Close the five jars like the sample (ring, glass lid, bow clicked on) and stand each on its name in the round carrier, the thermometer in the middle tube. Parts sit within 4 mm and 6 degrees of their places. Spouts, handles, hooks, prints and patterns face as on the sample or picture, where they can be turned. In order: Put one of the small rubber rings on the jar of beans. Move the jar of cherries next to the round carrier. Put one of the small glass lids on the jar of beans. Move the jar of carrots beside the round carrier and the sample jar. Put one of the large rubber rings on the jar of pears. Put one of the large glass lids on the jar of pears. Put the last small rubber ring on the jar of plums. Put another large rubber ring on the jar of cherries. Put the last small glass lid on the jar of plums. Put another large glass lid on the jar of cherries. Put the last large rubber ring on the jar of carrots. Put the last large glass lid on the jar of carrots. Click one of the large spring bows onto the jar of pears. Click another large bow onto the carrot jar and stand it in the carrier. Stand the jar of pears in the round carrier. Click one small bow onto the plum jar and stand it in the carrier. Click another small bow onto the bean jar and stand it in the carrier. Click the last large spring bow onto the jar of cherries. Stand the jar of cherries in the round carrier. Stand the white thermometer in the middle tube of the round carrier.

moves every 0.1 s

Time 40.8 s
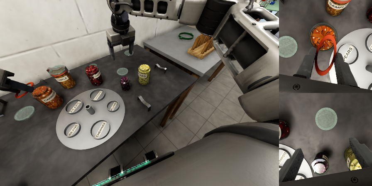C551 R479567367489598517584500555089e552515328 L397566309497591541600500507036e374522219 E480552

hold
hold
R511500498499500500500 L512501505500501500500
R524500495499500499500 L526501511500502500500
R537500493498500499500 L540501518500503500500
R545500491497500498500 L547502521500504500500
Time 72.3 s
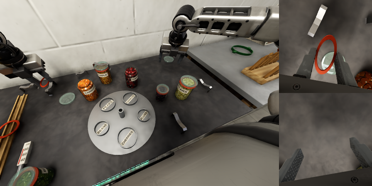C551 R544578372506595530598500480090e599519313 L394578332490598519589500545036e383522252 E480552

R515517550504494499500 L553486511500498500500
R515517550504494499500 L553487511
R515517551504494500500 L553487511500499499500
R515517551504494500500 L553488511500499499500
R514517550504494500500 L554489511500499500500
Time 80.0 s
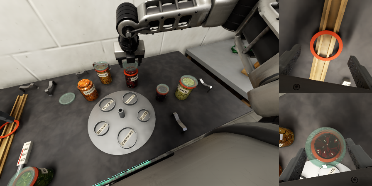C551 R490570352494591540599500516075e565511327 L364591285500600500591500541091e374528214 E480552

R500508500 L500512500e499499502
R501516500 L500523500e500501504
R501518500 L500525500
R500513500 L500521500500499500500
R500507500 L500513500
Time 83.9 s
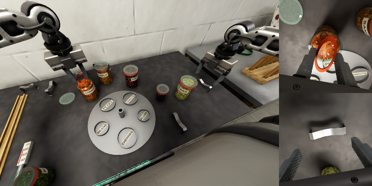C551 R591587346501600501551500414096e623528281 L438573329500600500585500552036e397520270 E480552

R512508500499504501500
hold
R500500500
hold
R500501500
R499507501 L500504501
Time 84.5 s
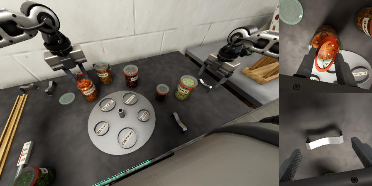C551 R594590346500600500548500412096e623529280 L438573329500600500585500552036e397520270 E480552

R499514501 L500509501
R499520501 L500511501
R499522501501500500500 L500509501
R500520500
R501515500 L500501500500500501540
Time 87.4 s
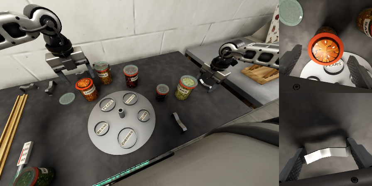C551 R593602346500600501548500412081e622529282 L437574330499600500586501552088e396519269 E480552

L460495494500506499500
L451499492500508499503
L449508492500508500500
L454518493500507500500
L468533495500505500500
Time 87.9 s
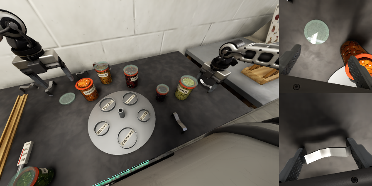C551 R594602346500600501548500412081e622529282 L414575326500600500591500541091e387522258 E480552

L482544497500503501500
R500500500 L492540499
L496529500500501500500
L498515500
hold
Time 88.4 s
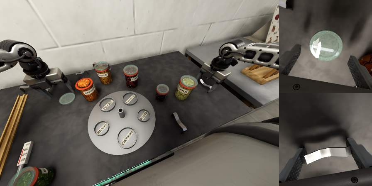C551 R594602346500600501548500412081e622529282 L406593325500600500593500536091e385529256 E480552

hold
hold
L500500500
L500507500
L501518500
L501524500
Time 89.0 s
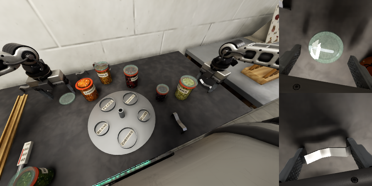C551 R593602346500600501548500412081e622529282 L406597325500600500593500536091e386531257 E480552

L500523501
L500517500
hold
hold
hold
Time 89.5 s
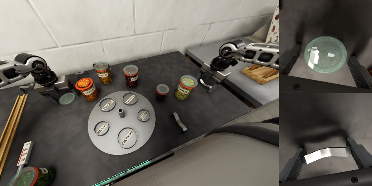C551 R594602346500600501548500412081e622529282 L406604325500600500593500536091e386534257 E480552

L500500500501500500475
hold
hold
hold
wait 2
L500488500
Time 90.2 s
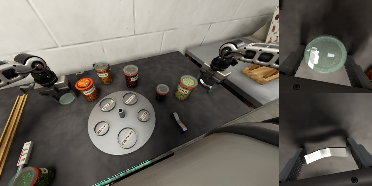C551 R594602346500600501548500412081e622529282 L406604325500600500593500536075e386534257 E480552

L501474500e498485499
L503460501500499500500
L506453501
L510449502499498500500
L516451502499497500500
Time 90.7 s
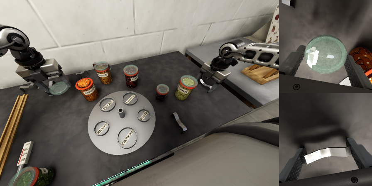C551 R594602346500600501548500412081e622529282 L409583325500600500592500538075e386524257 E480552

L529463504500496500500
L541476506500494500500
L548488507500492500500
L548495507500492500500
L539499505500494500500
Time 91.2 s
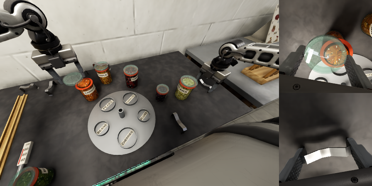C551 R593602346500600501548500412081e622529282 L432571329499600500587500550075e393519266 E480552

L527499503500496500500
L514500502500498499500
L505500501
hold
hold
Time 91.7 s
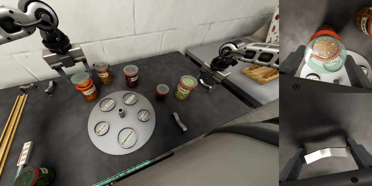C551 R594602346500600501548500412081e622529282 L438571329500600500585500552075e397519270 E480552

L499509500
L498517501
L499518500500499500500
L500513500500499500513
L500507500
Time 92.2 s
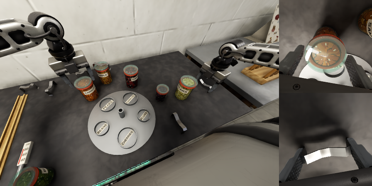C551 R594602346500600501548500412081e622529282 L437578329500600500585500553089e397522270 E480552

hold
hold
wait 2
R497488501 L497488501500498500500e500491499
R492475502500499500500 L491477502501495501500
R482465503500498500500 L481479504502489502500
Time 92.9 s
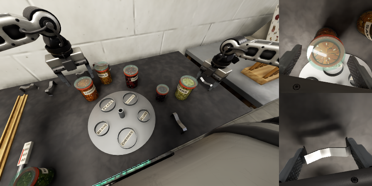C551 R592597347500600501548501412081e622528282 L435574330499600501583500556088e396519269 E480552

R474460503499498500500 L473490505502484502508
R469458501499497500500 L469497507502482502500
R467460495500497500500 L468500507502482502500
R465462489500497500500 L469503507502482502500
R465466483500497500500 L468507507502481503500
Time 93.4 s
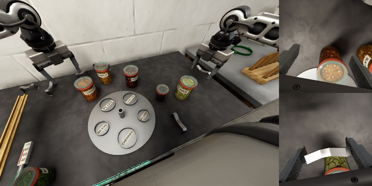C551 R576575345500600501553500415081e620526288 L420571333495600503561500579096e393518266 E480552

R464476475499497500500 L468511507502481503500
R464487470499497500500 L469513506502482503500
R471495473 L469514506502482503500
R481498480500498501500 L468514506501481503500
R490500489 L468514506501481503500
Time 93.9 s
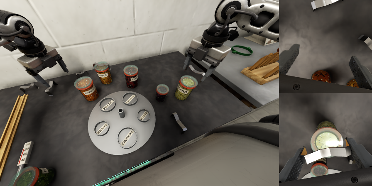C551 R560568332501600501557500418081e618524291 L402578337489599503530500596096e392521265 E480552

L469514506501482504500
R500501500499500500500 L469514506501482504500
L469514506500482503500
R500500500 L469514506500482503500
L471513505500482503500
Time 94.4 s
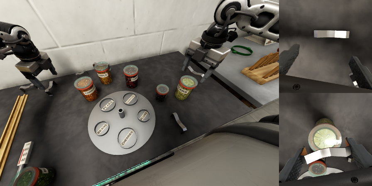C551 R559568331500600500557500418081e618524291 L385586340482598499495500600096e395526269 E480552

L476510504500486503500
L483507503500490503500
L491504502
hold
L500500500500500500500
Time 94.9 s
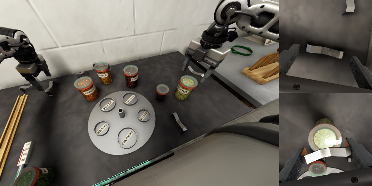C551 R559568331500600500557500418081e618524291 L377589341479598496479500598096e400528273 E480552

hold
L500501500
L500507501
L501514501501499500500
L501520500
R500502500 L500522500
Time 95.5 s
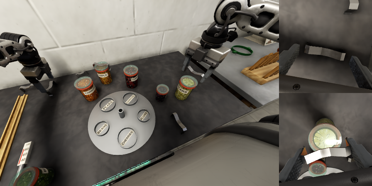C551 R559568331500600500557500418081e618524291 L378595341479598496478500598096e400531273 E480552

R499510501 L500520500
R499519501 L500515500
R499521501 L500508500
R500520500 L500503500500500500460
R500518500 L500500500500500500460
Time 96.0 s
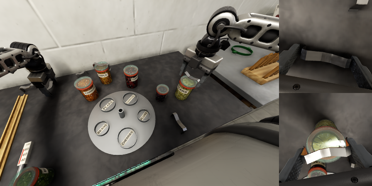C551 R558575331500600500557500418081e618526291 L378601341480598496478500598096e401534274 E480552

R500518500 L500500500500500500460
R500516500 L500500500500500500490
R500517500 L500500501500500500490
R500517500 L500501502500500500490
hold
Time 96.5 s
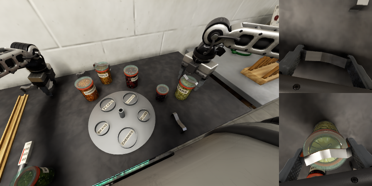C551 R558581332501600500557500418082e618526292 L378602342480598496478499598081e402535274 E480552

hold
hold
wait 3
L501500503
hold
hold
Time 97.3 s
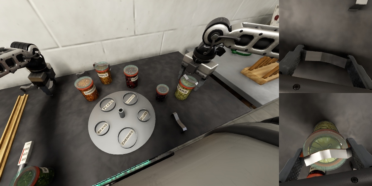C551 R558581332501600501557500418082e618526292 L378601342480598496478499598081e402535275 E480552

hold
R500505500
R500497500
R500490500500500501500
R500484501
R500486500
